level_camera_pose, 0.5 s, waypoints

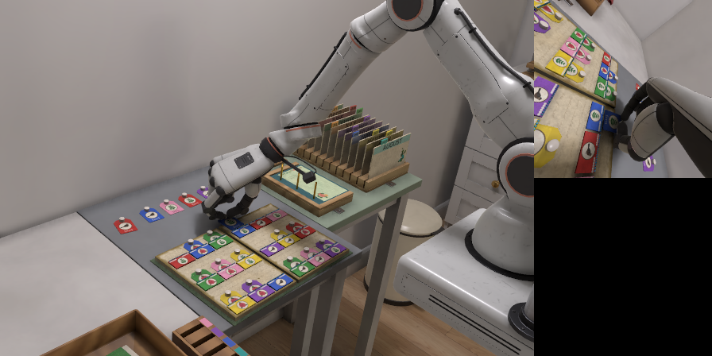R -27 806 1257, -19 96 19, -88 -9 -46, 0, tips 24 53 155, 26 81 157, 9 64 89, -14 61 79, -31 59 72. Base. Camera 825, 5 48 88, 100 -9 0
R493702564481596519412491454000t500500500i500500500m500500500r500500500l500500500 B500500500

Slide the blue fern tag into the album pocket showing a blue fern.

R497702561483597518411493454000t500505497i501495498
